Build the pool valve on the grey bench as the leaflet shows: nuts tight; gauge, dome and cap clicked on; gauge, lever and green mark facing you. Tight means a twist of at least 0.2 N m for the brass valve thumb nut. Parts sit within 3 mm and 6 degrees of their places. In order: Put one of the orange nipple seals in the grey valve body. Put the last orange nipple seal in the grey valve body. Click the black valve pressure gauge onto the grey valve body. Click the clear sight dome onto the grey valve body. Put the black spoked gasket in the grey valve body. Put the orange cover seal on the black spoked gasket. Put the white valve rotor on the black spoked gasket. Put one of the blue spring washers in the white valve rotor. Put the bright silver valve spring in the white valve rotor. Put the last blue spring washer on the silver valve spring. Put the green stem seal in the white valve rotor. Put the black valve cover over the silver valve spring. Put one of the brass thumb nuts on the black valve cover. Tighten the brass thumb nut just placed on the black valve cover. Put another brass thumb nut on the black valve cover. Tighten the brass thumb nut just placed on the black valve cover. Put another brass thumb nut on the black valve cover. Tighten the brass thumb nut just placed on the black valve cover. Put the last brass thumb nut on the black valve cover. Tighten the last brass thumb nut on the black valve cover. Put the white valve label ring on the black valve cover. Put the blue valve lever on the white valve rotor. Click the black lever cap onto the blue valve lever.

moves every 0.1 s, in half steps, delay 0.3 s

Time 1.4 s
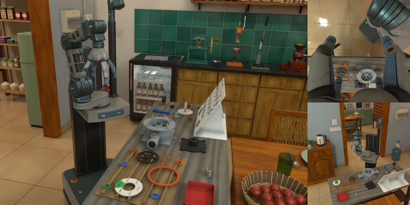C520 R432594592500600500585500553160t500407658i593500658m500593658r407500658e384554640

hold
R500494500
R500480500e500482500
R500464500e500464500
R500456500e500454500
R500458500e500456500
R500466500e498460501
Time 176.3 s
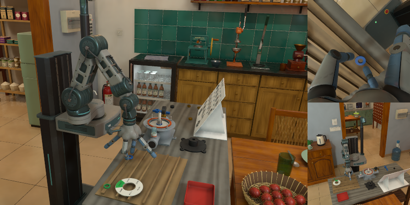C520 R477669526501600500532500595042t500470657i623500639m500531658r377500639e437545541

hold
Rt500496501i499500501m500503501r501500501
Rt500481505i492500507m500518505r508500507
Rt500463505i481500513m500540505r519500513
Rt500450501i474500517m500553501r526500517
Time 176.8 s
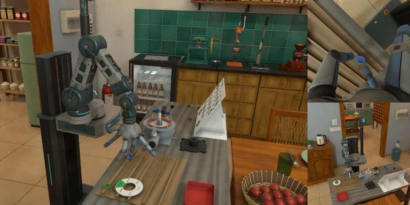C520 R477668526500600500532500595042t500470657i624500639m500531658r376500638e436545542

Rt500456496i476500513m500548495r524500513
Rt500471495
hold
hold
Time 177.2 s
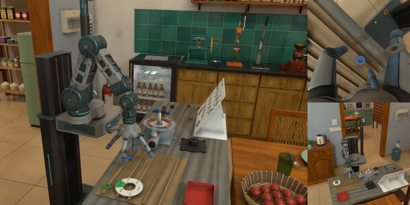C520 R477668526500600500532500595091t500444663i613500647m500554663r387500647e436545541

Rr501500501
R500496500500502500500t500512499i487500500m500488500r513500500
R500488502500506500500r513500500
R500484504500522500500t500510499i488500500m500488500r512500500
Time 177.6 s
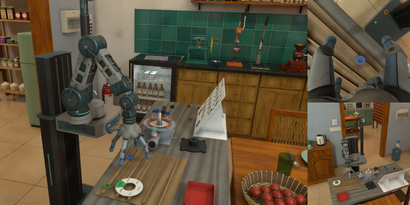C520 R477668526500600500532500595160t500407658i594500657m500592658r406500657e436545541

R500486504500548500500t500511500i489500500m500489500r511500500
R502490502500566500500t500512500i488500500m500489500r512500500
R500494502500570500500t500512500i488500500m500489500r512500500
R500494502500564500500t500511500i488500500m500489500r511500500
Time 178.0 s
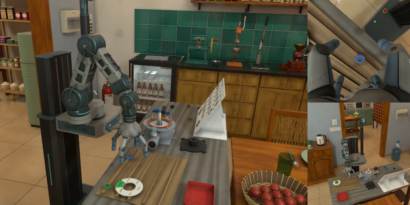C520 R477666527500600500538500592144t500418657i582500657m500581658r418500657e434544542

R500494502502552500500t500512500i488500500m500489500r512500500e494502500
R500496504502540500500t500512500i488500500m500489500r512500500
R500496504500526500500t500512500i488500500m500489500r512500500
R500500504500514500500t500512500i488500500m500489500r512500500
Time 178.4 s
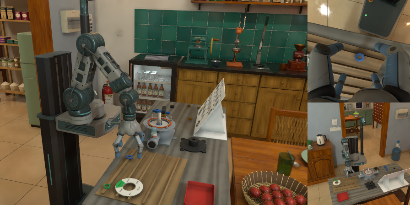C520 R477664527501600499577500564119t500432657i569500657m500570658r431500658e433543543

R500506502t500512500i488500500m500488500r512500500
R500508500t500512500i488500500m500488500r512500500
R500506500t500512500i488500500m500488500r512500500
Rt500512500i488500500m500488500r512500500
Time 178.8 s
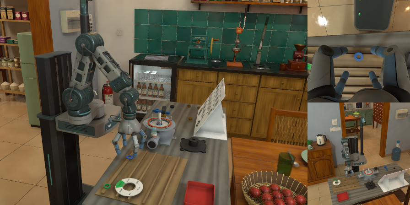C520 R477663528501600500589500546091t500447658i555500658m500557658r444500658e432543543

Rt500507500i488500500m500487500r513500500
Rt500505500i495500500m500489500r506500500
Rt500504500i495500500m500494500r506500500
Rt500502499i497500499m500497499r503500499
